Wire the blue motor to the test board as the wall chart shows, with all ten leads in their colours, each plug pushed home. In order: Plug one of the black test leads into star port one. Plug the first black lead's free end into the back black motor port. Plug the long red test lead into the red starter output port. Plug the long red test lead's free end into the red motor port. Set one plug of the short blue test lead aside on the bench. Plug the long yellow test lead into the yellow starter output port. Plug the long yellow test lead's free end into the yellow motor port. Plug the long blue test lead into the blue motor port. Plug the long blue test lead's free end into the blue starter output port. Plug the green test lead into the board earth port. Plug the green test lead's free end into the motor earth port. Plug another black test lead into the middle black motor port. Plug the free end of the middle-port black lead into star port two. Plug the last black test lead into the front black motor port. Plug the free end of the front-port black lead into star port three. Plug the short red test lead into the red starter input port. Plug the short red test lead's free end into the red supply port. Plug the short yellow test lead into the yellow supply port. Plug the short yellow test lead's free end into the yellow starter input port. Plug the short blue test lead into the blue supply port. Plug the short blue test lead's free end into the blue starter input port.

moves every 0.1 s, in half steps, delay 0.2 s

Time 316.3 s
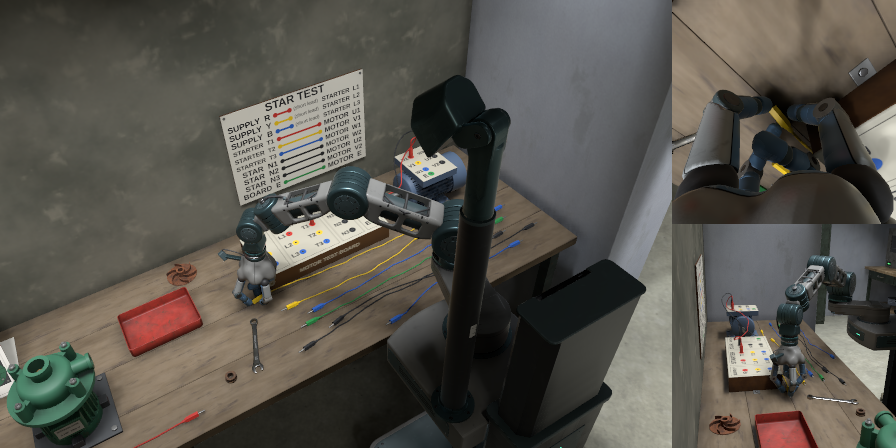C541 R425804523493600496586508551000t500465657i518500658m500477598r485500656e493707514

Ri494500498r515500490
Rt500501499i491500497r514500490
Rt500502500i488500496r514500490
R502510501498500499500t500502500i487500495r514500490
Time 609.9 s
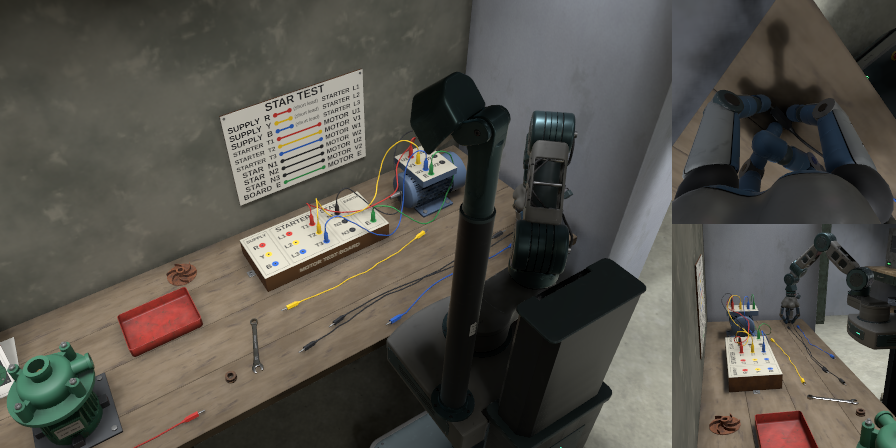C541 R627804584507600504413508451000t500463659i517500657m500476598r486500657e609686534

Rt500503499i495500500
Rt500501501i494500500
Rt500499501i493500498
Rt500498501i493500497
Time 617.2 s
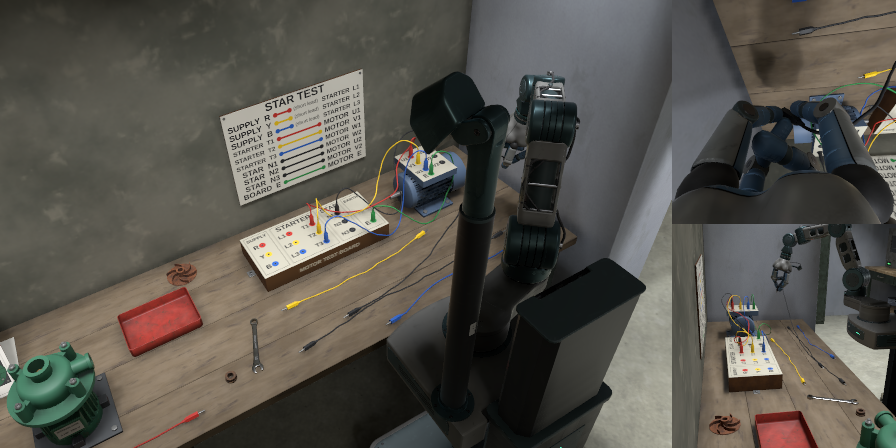C541 R606748600489596524409481537000t500485658i525500661m500476598r503500648e600668516

R450458547503534518500
R453462544503534518500
R448470540502534520500
R445482538502534520500
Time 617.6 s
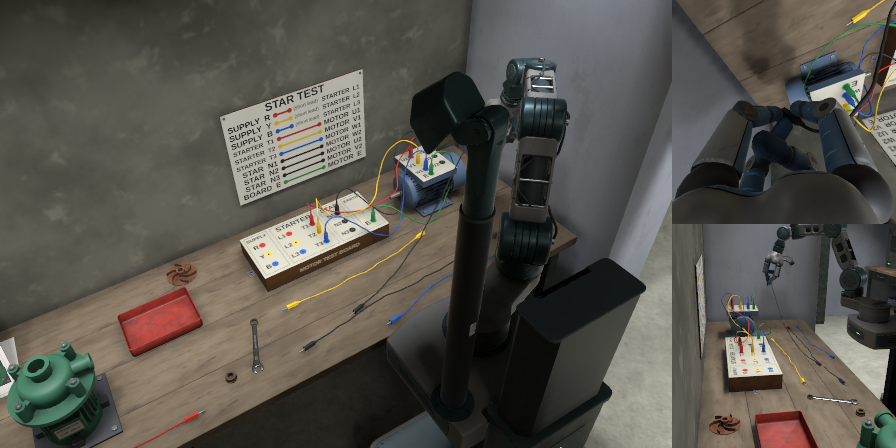C541 R596738610485594529424470558000t500485658i525500661m500476598r503500648e597669521

R445496535502532520500
R443506531502532520500
R441518527500532521500
R440530522500532521500
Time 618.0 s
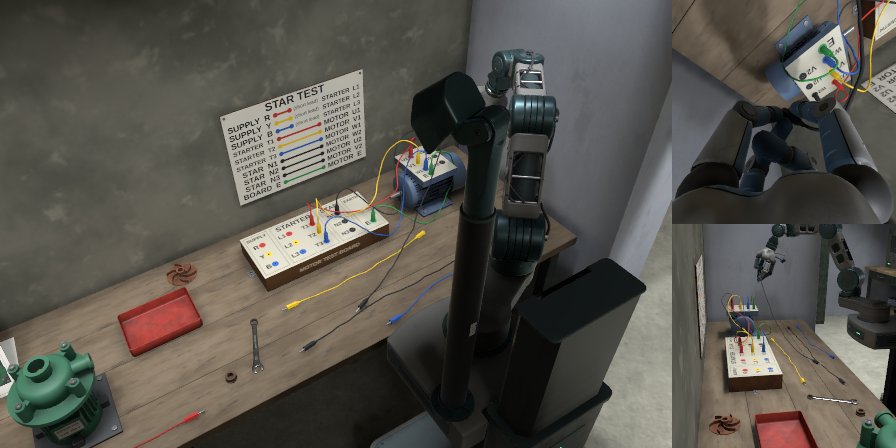C541 R584734619480592535446460574000t500485658i525500661m500476598r503500647e593670526

R438542518499532520500
R438546516499532520500
R440548515500532521500
R449548512499532523500
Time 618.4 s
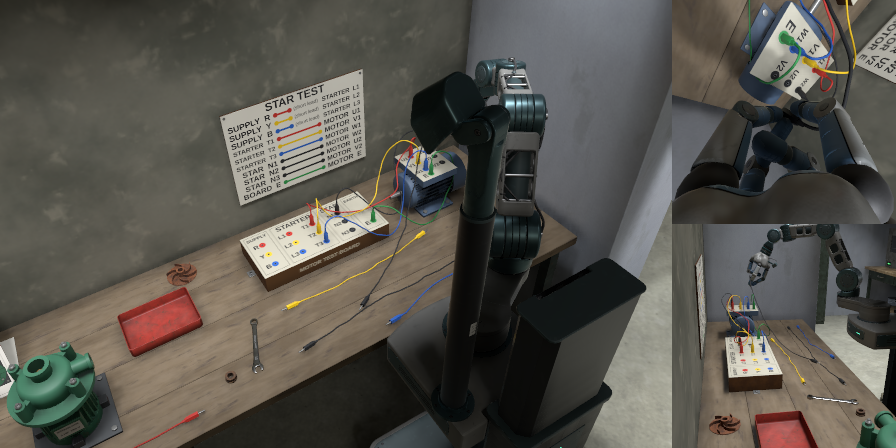C541 R571740624475588540472454584000t500485658i525500661m500476598r503500648e588670528

R465548507499530523500
R482544503498528522500e505508507
R494532501499522517500
R501520498500514513500
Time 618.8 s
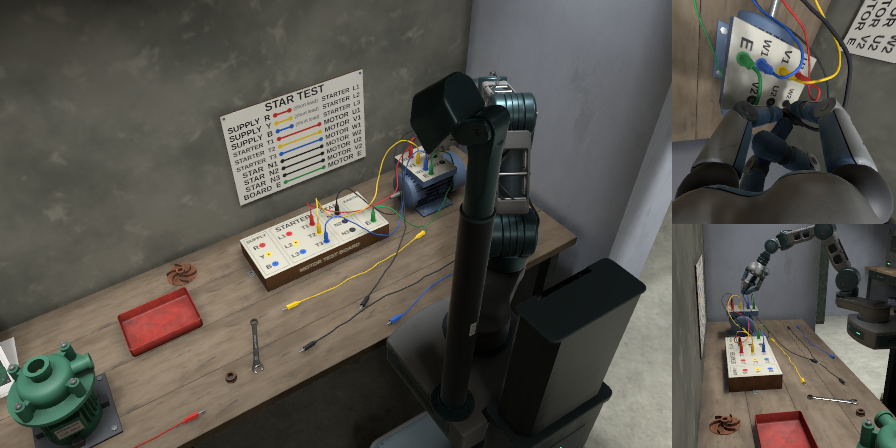C541 R560750627471584545500453588000t500484658i525500661m500476598r503500648e584671531

R500510497499506507500
hold
hold
hold
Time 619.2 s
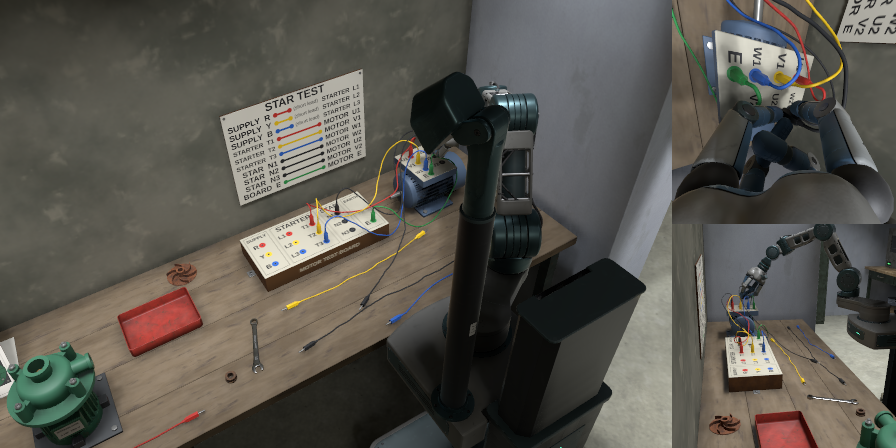C541 R559755627468582548515454588000t500485658i525500661m500476598r503500648e585672531

hold
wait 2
R500484500
R499466502
R502444504500502500500
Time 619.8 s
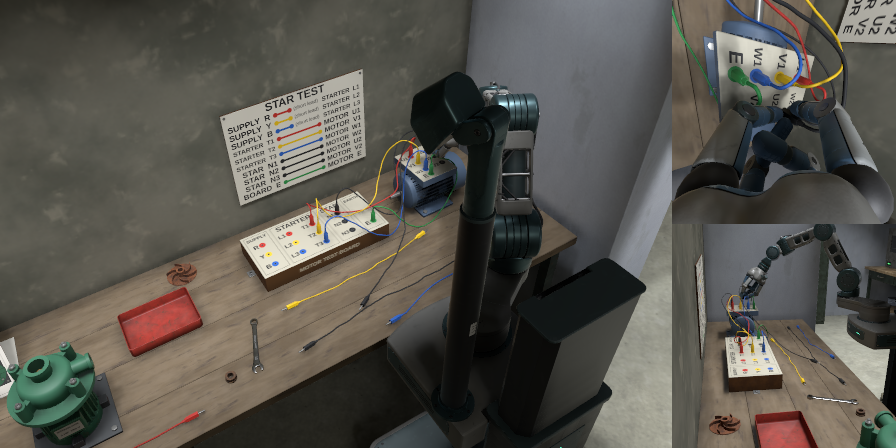C541 R559755627468582548515454588000t500485658i525500661m500476598r503500648e585672531

R508430509
R522428521
R533434535
R542440546
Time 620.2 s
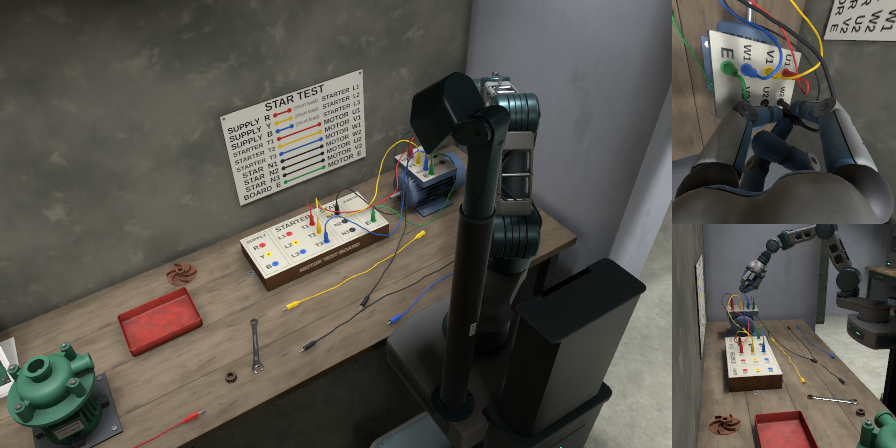C541 R560744628469582548515454588000t500485658i525500661m500476598r503500648e585670529

R544446550
R541454545
R530468533
R498502499
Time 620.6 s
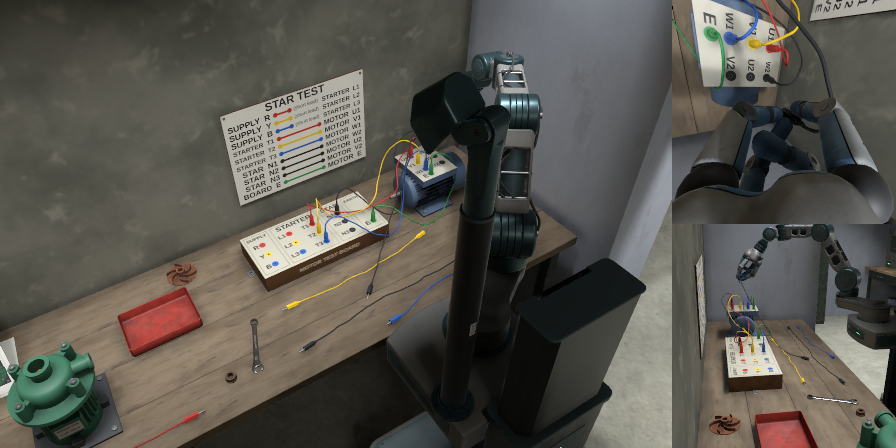C541 R568731637469582548515455588000t500485658i525500661m500476598r503500648e588674536

R467536467
R453552447
R453556447
R463562456
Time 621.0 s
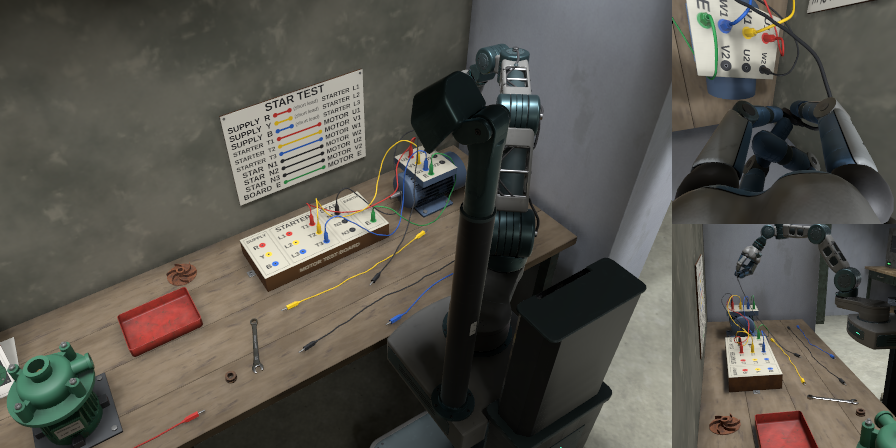C541 R569731637468582548515455588000t500485658i525500661m500476598r503500648e589675537

R471564466
R483566480
R492564494
R498552499
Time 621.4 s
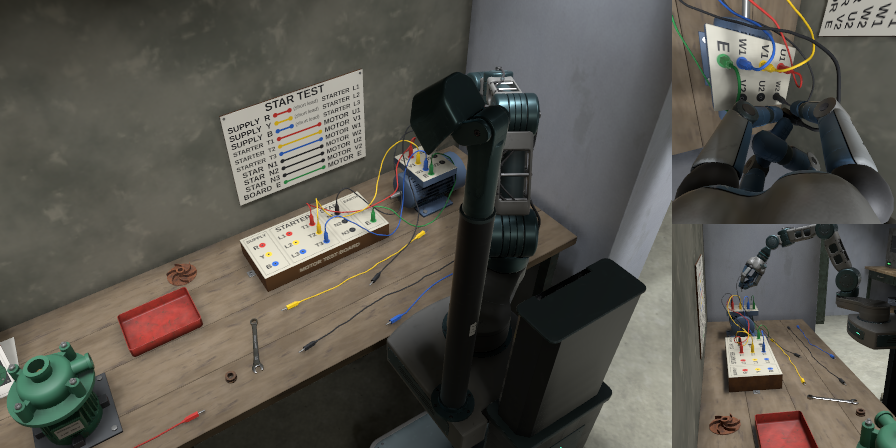C541 R560744628468582548515454588000t500485658i525500661m500476598r503500648e585670529

R498534499e508508509
R500514497e507506504
R501504498
hold
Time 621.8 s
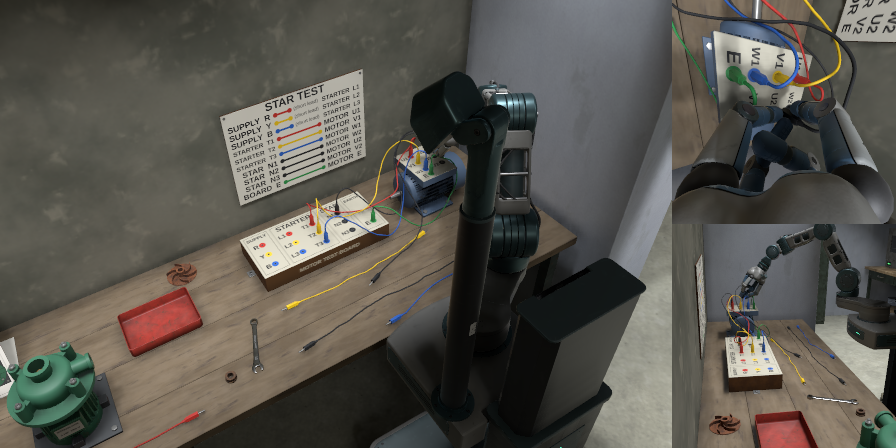C541 R559755627469582548515454588000t500485658i525500661m500476598r503500648e585672531

hold
hold
hold
hold
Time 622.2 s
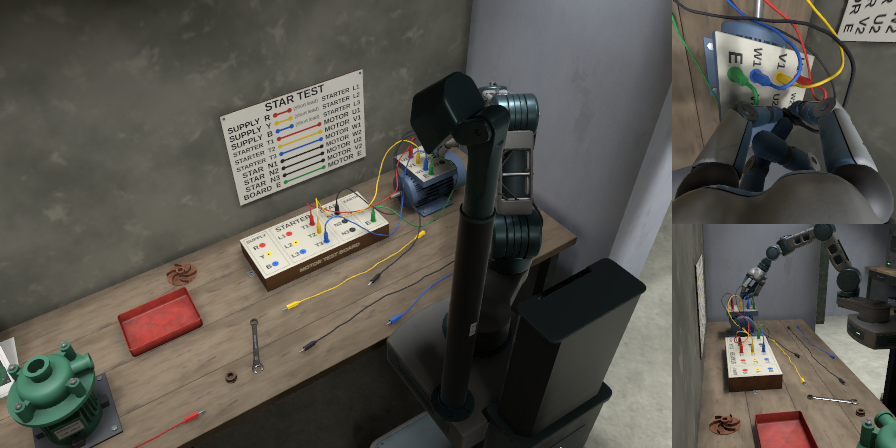C541 R560755627469582548515454588000t500485658i525500661m500476598r503500648e585672531

R505506507499500502500
R513512516496500505500
R519520524496500507500
R522522526495500509500
R515520520
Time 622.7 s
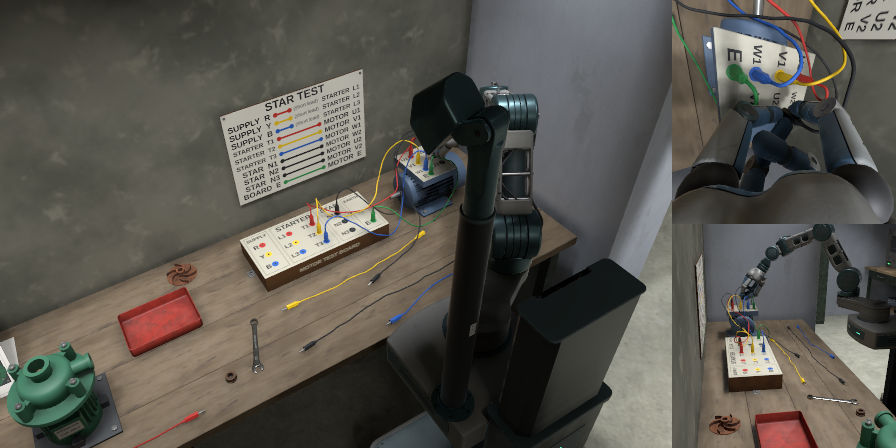C541 R560756629467582547516456588000t500485658i525500661m500476598r503500648e586673534

R505516512
R499512507
R501508506500500500500
R501508506
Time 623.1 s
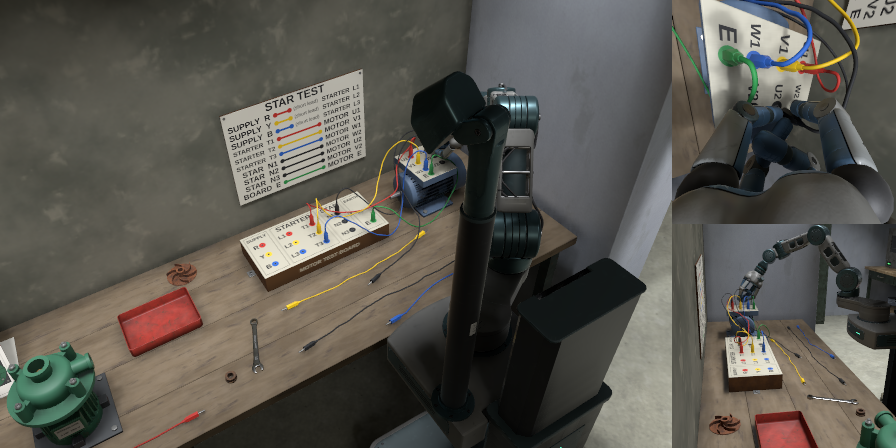C541 R563761633464582545517459589000t500485658i525500661m500476598r503500648e589678539

R500508503
R499508502
R500508500
hold
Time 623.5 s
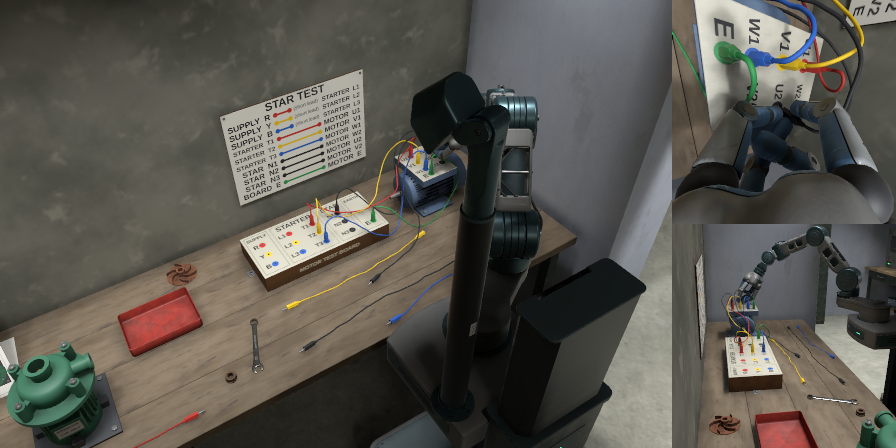C541 R563763634464582545517459589000t500485658i525500661m500476598r503500647e589679541

hold
hold
R500502503500492500500
R500502503500484500500
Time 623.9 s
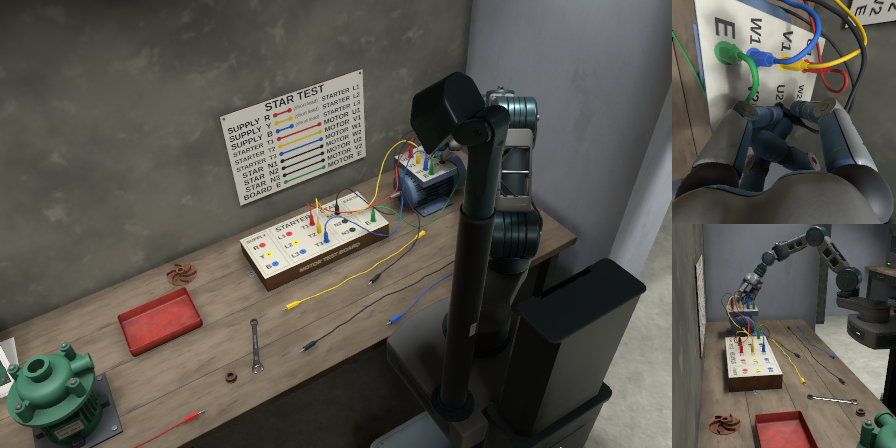C541 R563763634464582545517459589000t500485658i525500661m500476598r503500647e589679541

R502504504500478500500
R502504504500474500500
R502504504500478500500
hold
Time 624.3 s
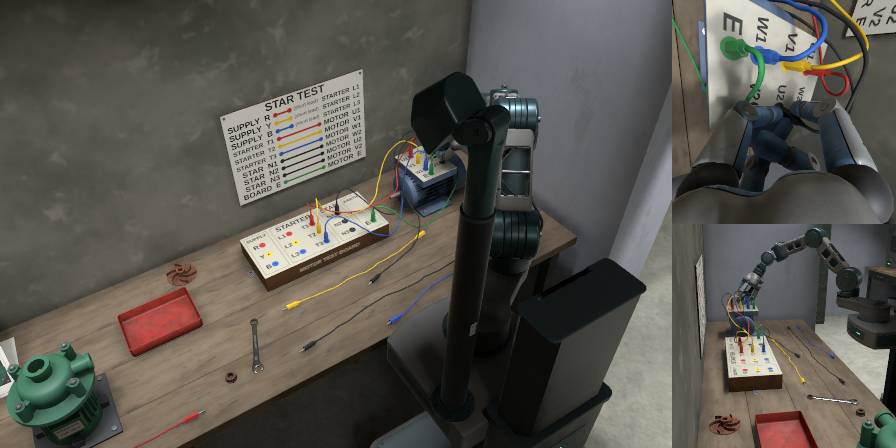C541 R563763634460582541509459591000t500485658i525500661m500476598r503500647e591682543

R500504500500506500500
R498504496500520500500
R498504496500526500500
R498504496500528500500
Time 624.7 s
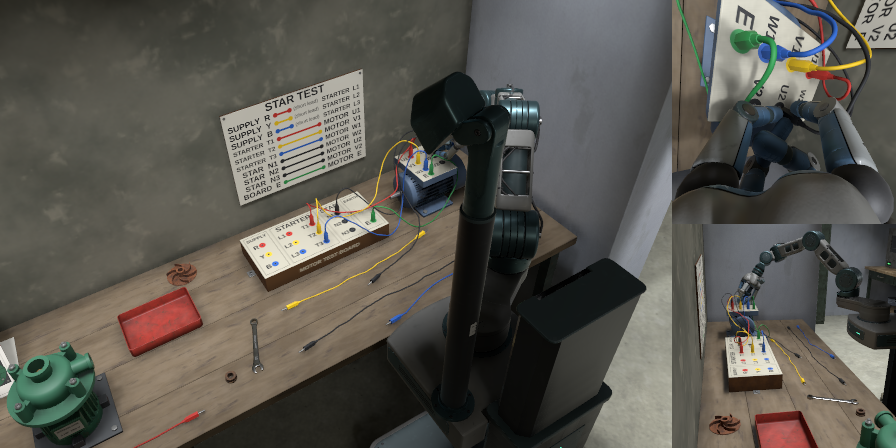C541 R564764635457582538502459591000t500485658i525500661m500476598r503500647e592684545

R497504495500530500500
R497506495498528499500
R497506497498524499500
R497506497498516499500
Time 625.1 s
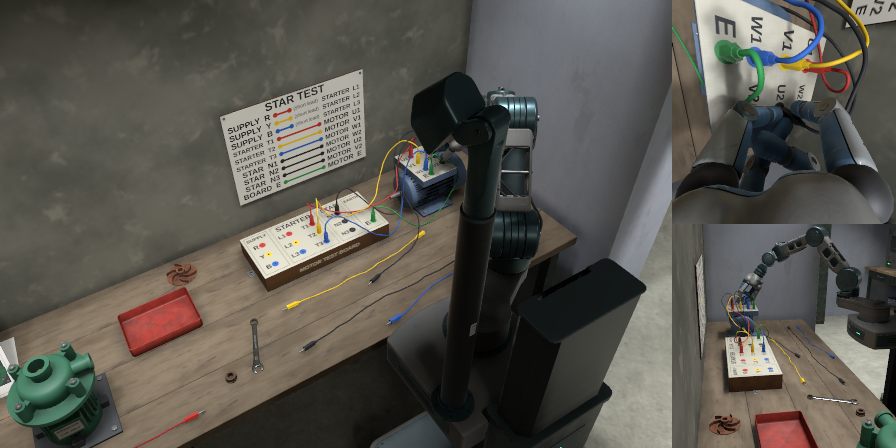C541 R563764634465581546520459589000t500485658i525500661m500476598r503500647e588679541

R498506499498498499500
R500504503500480500500
R502504507500472500500
R502504507500470500500
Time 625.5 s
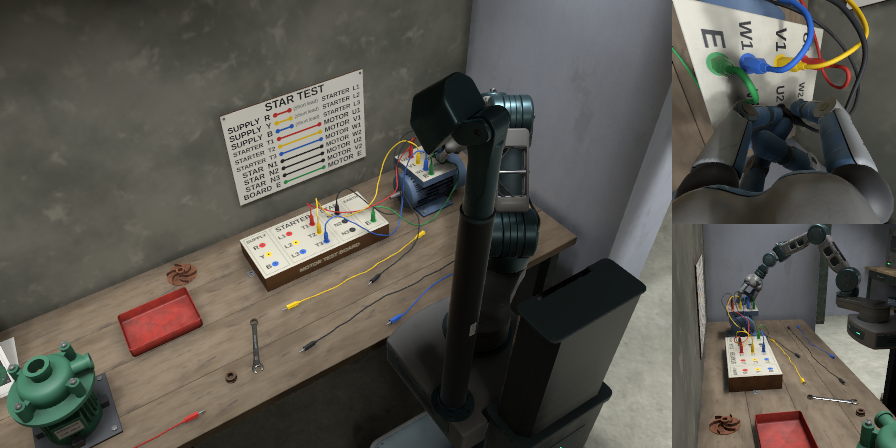C541 R563764633469582549528459587000t500485658i525500661m500476598r503500647e586677539

R502504504500470500500
R502502504500476500500
R502502501500494500500
R498502499500512500500
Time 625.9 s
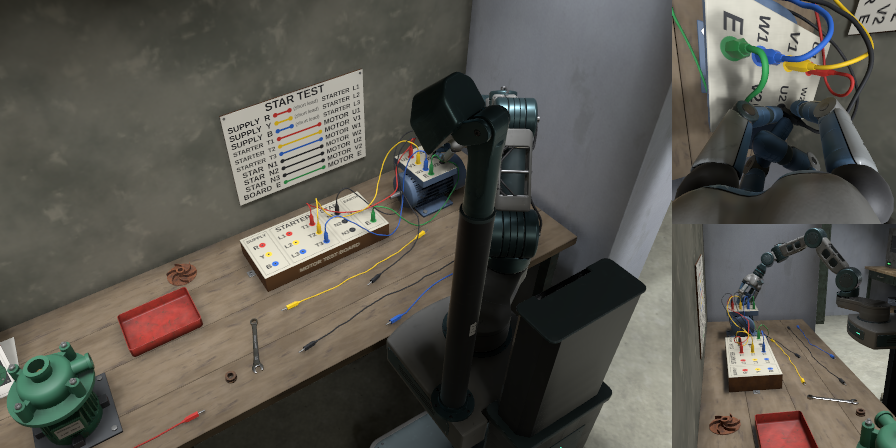C541 R563765634460582541509459591000t500485658i525500661m500476598r503500647e590682544

R498502496500520500500
R497502497500520500500
R498502499
R498502499501504498500
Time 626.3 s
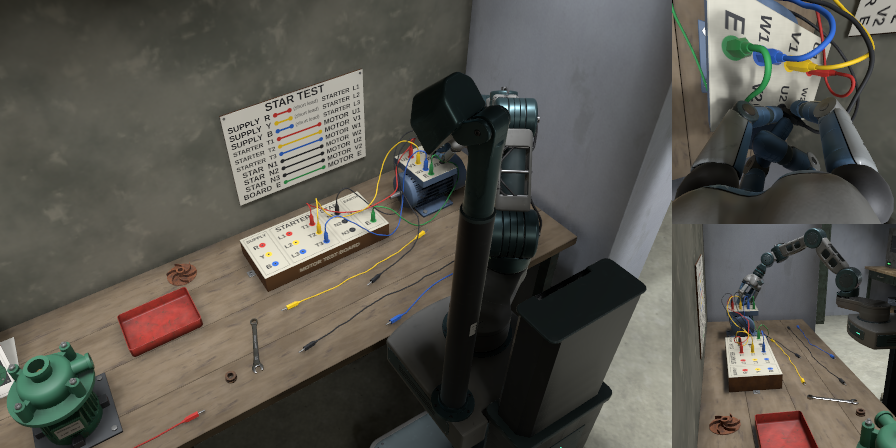C541 R563765634461582542513459590000t500485658i525500661m500476598r503500647e590681543

hold
hold
R499502502t500494500i501500500r492500506
Rt500491500i500500501r488500506
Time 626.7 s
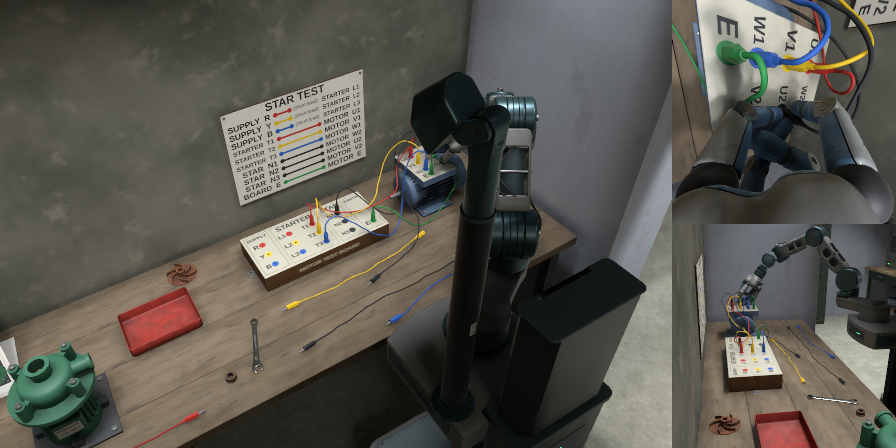C541 R563765634464582545517458589000t500485658i525500661m500476598r503500647e588680542

Rt500488500i499500500
Rt500488500i498500499r490500503
Rt500489503i497500498r489500503
Rt500493505i497500498r489500503
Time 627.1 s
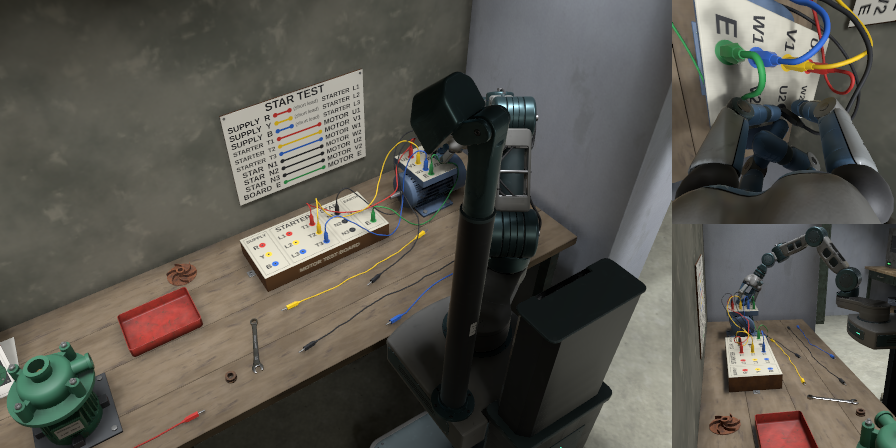C541 R563765634464582545517458589000t500480656i526500662m500476598r494500652e588680542

Rt500502504i497500498r491500503
Rt500509502i497500499
Rt500510501
Rt500506501i497500500
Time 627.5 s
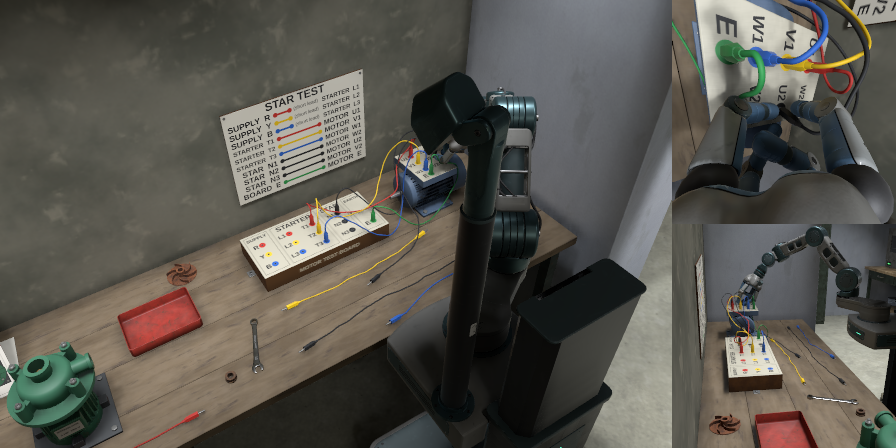C541 R564765634464582545517458589000t500478657i526500660m500476598r482500656e588679542

Rt500500501i497500501r498500500
Rt500493500i498500501r497500501
R500502503500502497500t500490498r495500501
R496494502497504485500t500490498i499500500r495500502
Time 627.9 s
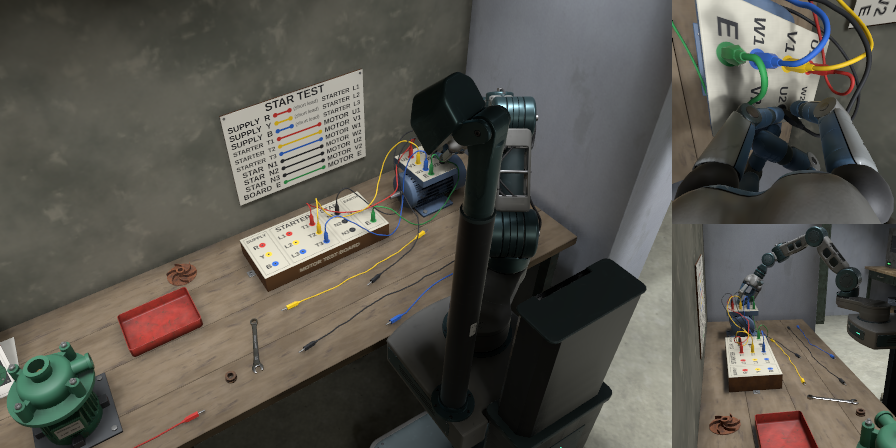C541 R563765634464582545517459589000t500487659i525500661m500476598r480500656e588680542

R489486501496506471500t500490497i499500499r494500502
R483480502495508465500t500492500i500500498r499500501
R482476500495508462500t500501501r502500499
R487480500497508469500t500505502i503500498r503500499
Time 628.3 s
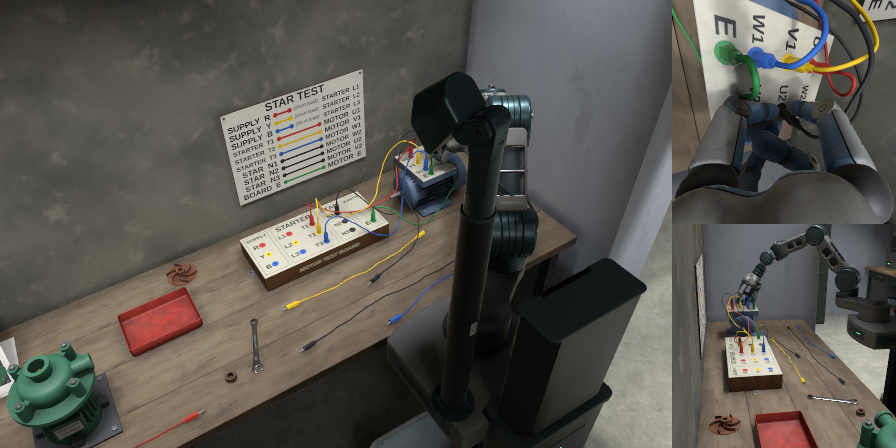C541 R563764634474586544515458590000t500476656i524500662m500476598r476500658e583678541

R492488501498506483500t500506501i503500498
Ri503500498r501500500
hold
hold
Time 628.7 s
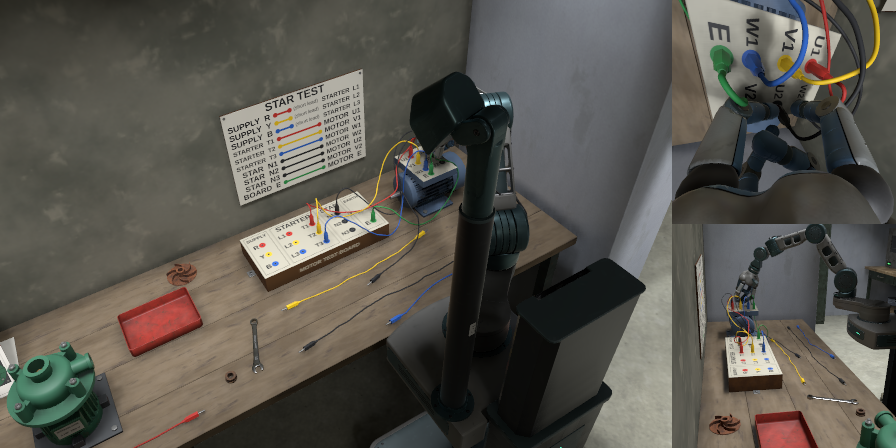C541 R561761634493590543511458590000t500479657i526500659m500476598r478500657e573675539

R500500500
hold
R501500498500500503500
R500502497501498506500
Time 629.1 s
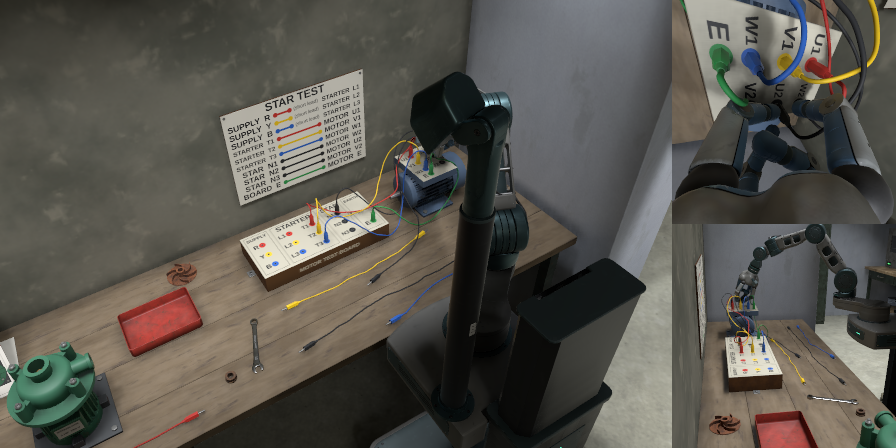C541 R561761634494590543511458590000t500480657i528500658m500476598r478500657e573675539

R498500499500498500500
R494492501498502483500
R489486501498504475500
R488490498498504483500
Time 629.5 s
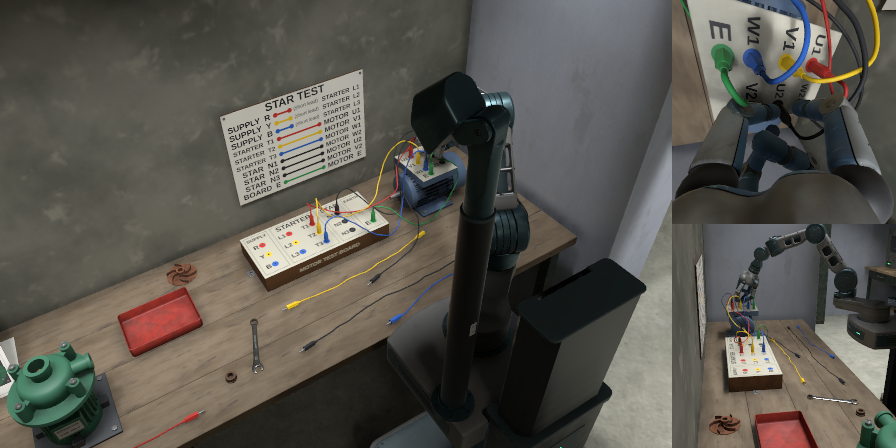C541 R561761634492590543511458590000t500480657i528500658m500476598r478500657e574675539

R498496499
hold
hold
hold
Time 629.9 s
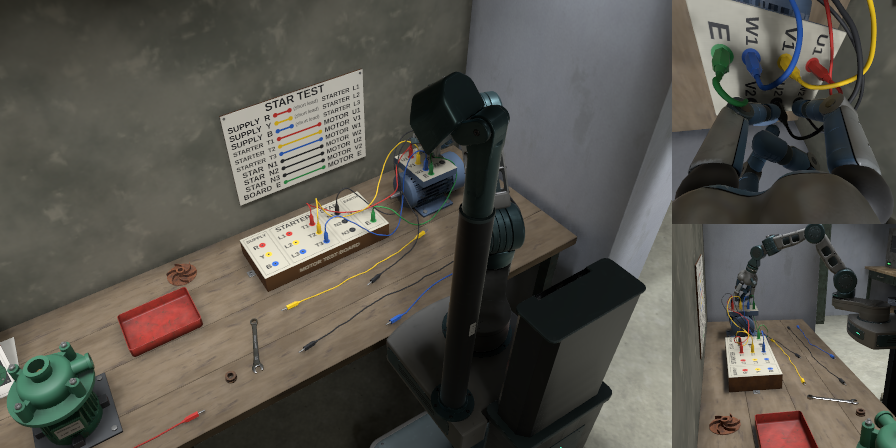C541 R560759634504591542508458590000t500480657i528500658m500476598r478500657e568675540

Ri493500501r507500500
Ri484500493r516500492
Ri484500493r516500492
Ri484500492r515500491
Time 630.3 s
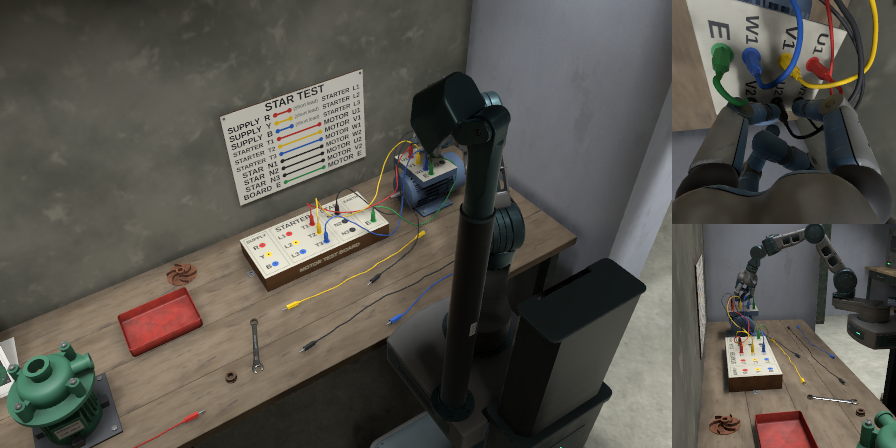C541 R560759634504591542508458590000t500480657i527500658m500476598r479500657e568675540

Ri487500494r513500492
Ri487500493r513500491
Ri486500491r514500490
hold
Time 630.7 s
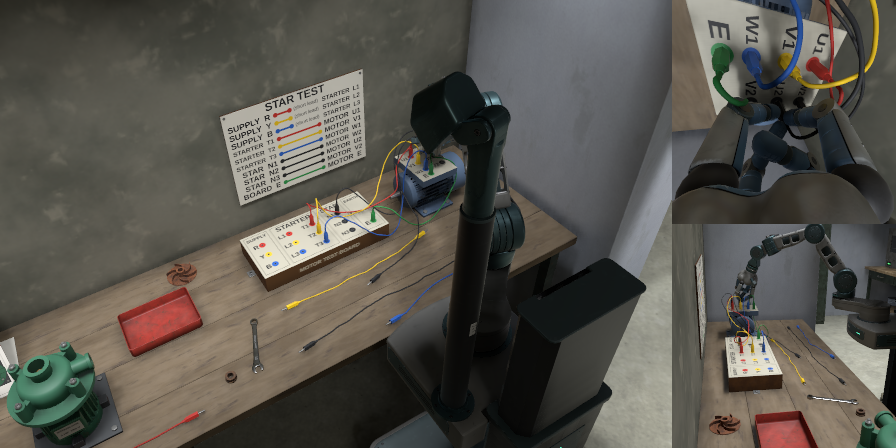C541 R560759634504591542508458590000t500480657i512500652m500476598r493500651e568675540

Ri487500492
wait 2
R500506500
R500512500
R498518499
R498522499
R498526499
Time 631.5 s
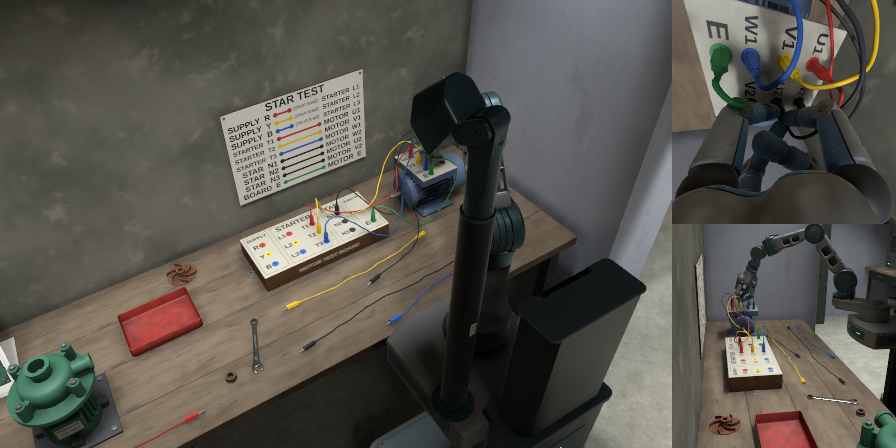C541 R560760634504590543508457590000t500480657i511500652m500476598r493500650e568675540

R500530500
R501532498
R500530497
R498534499
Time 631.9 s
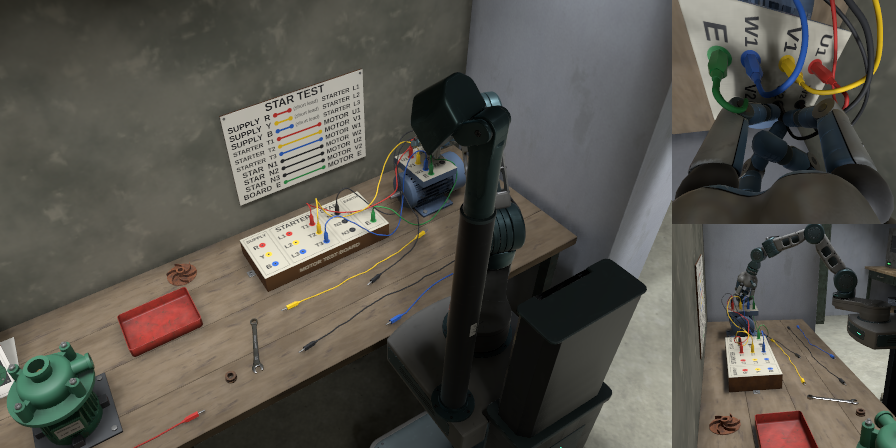C541 R560761634504590543508457590000t500480657i511500651m500476598r493500650e567676540

R498536499
hold
hold
R498528499
R498520499
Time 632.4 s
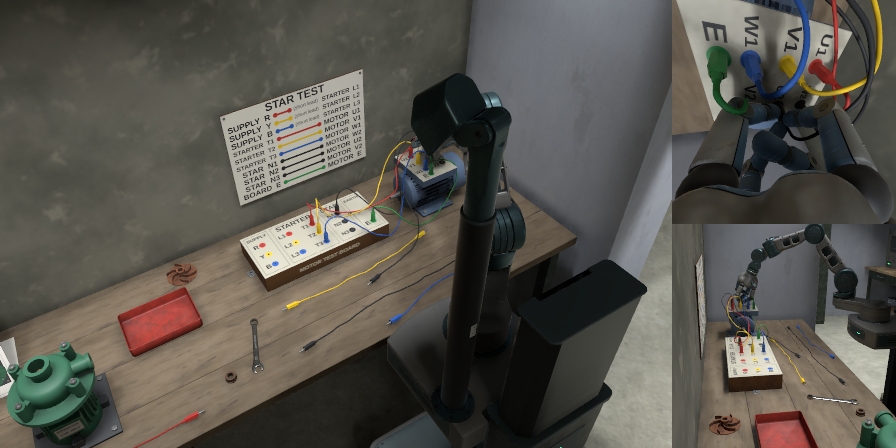C541 R560762634504590544508456589000t500480657i511500650m500476598r493500649e568676541

R498514499
R498510499
R498510499
hold
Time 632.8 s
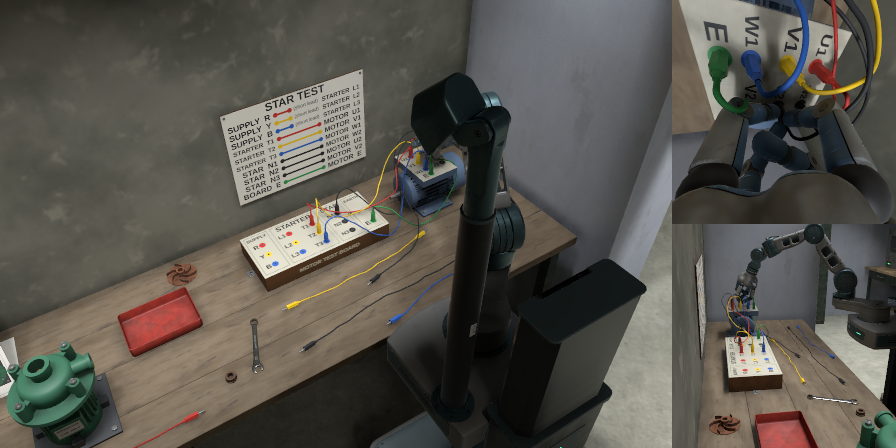C541 R560761634504590543508457590000t500480657i511500651m500476598r493500649e568676540

hold
Rt500485500i507500499r493500500
hold
R498510499t500489500r493500499
Ri508500500r492500500
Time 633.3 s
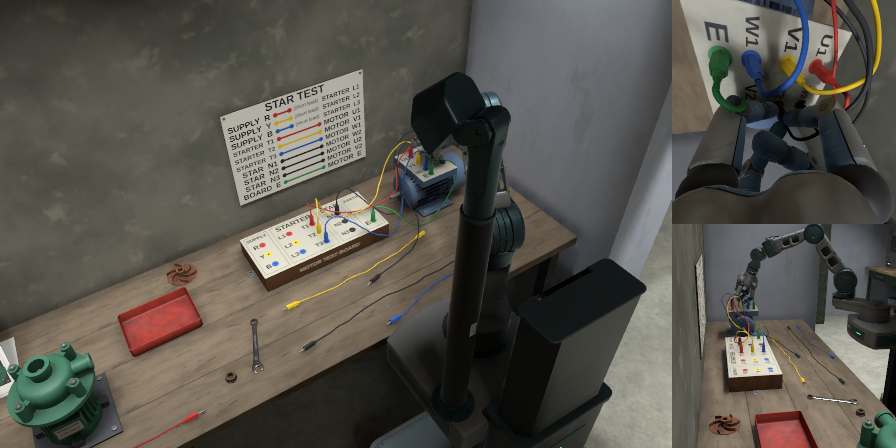C541 R560762634504590543508457590000t500472657i513500650m500476598r491500649e567676540

Ri508500502r489500503
Ri502500503r496500504
Ri495500501r503500502
Ri493500501r506500501
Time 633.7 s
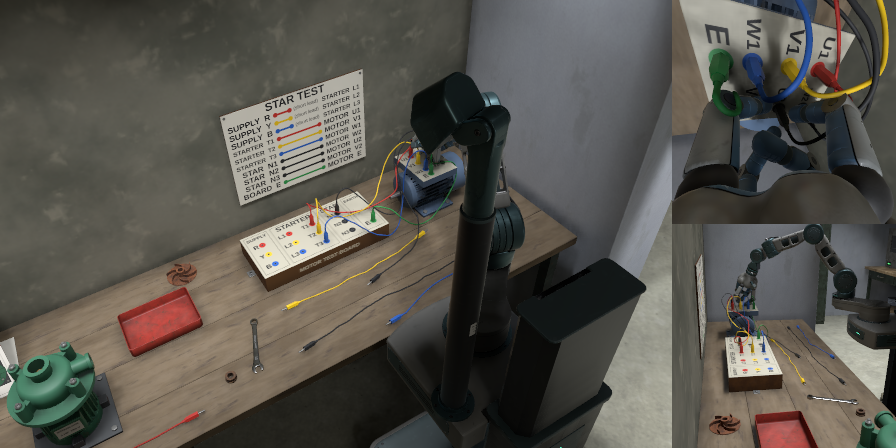C541 R560763634504591542508458590000t500466657i523500651m500476598r480500650e567676541

Ri495500501r503500502
Ri498500502
Ri501500503r498500503
Ri502500503r497500503
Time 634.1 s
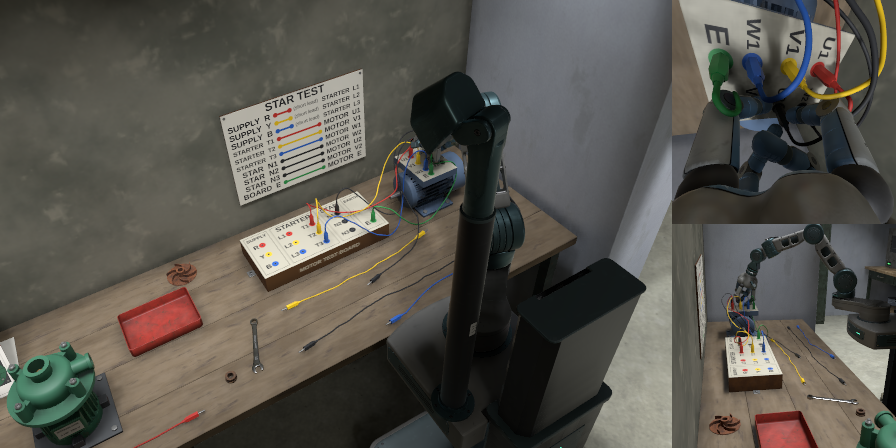C541 R560763634504591542508458590000t500466657i517500653m500476598r484500653e567676541

R500498500i503500503r497500503
R500486497499504502500
R499470494497506503500
R499450492493508505500
R499434489491512505500
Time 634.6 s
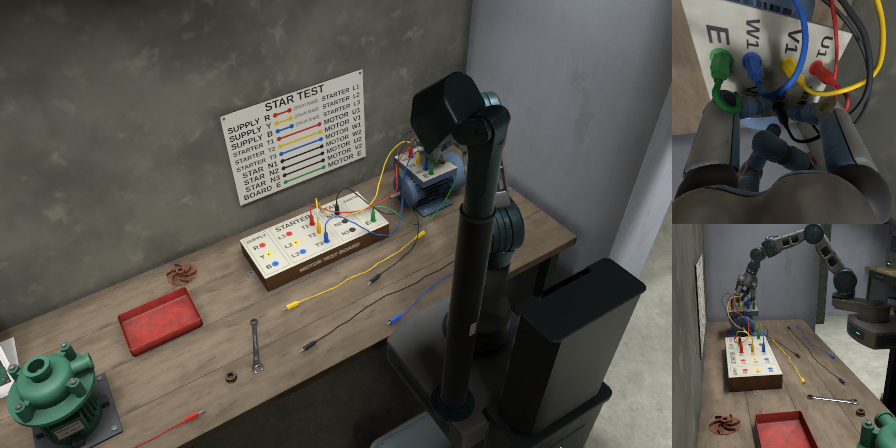C541 R560761634504591541510458590000t500466657i520500657m500476598r480500657e567676540

R497418487491514505500
R494414479491514505500
R482436453489514507500
R468470426489516507500
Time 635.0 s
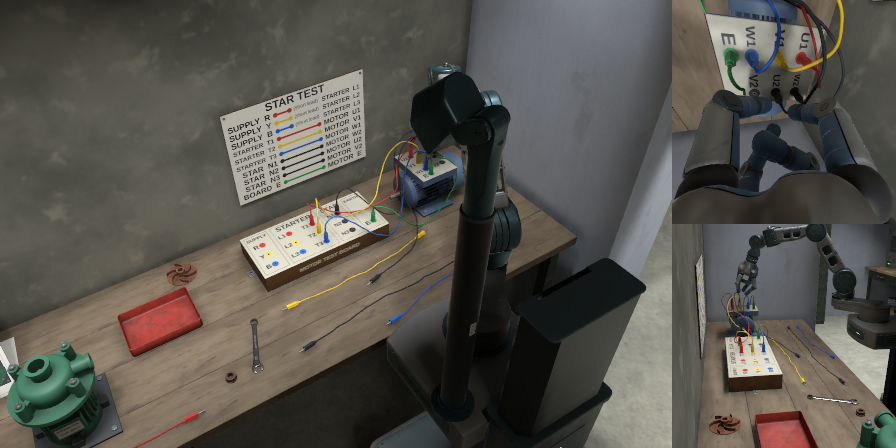C541 R560746631503593536519464591000t500465657i520500657m500476598r480500657e567673538

R458500410491516505500
R455520408491514505500
R456528406489512504500
R456528406489512504500e504484451
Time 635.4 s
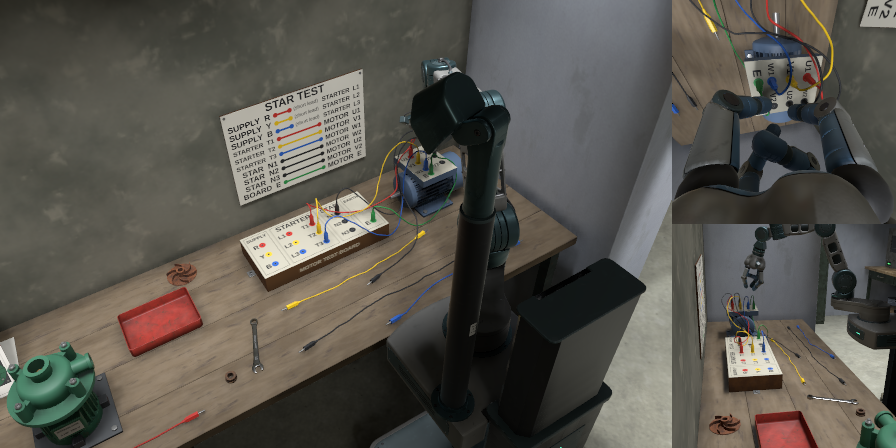C541 R552741615503595530530471591000t500465657i520500657m500476598r480500657e565668528

R455530405489514504500
R458534407489514504500
R457542412489512504500
R457548414489512504500
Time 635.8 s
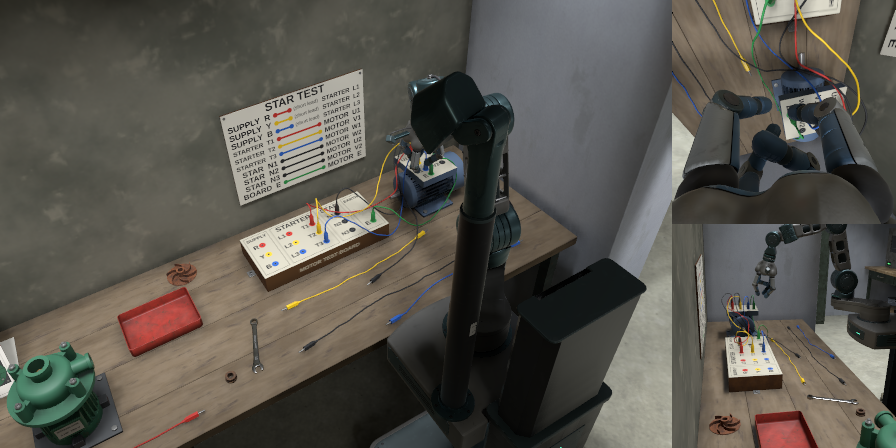C541 R543747595502597523540478589000t500465657i520500657m500476598r480500657e566664517

R460554417489514504500
R461560418489514504500
R462562421490512502500
R462560421492512504500
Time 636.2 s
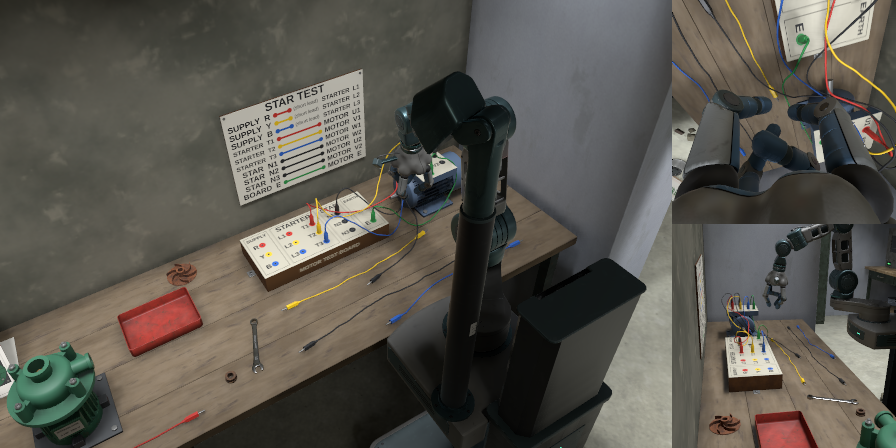C541 R534758576502599516549485586000t500465657i520500657m500476598r480500657e565662510

R462560421492512504500
R463562420490512502500
R462562421490512502500e474504512
R463560422490514502500e476506519
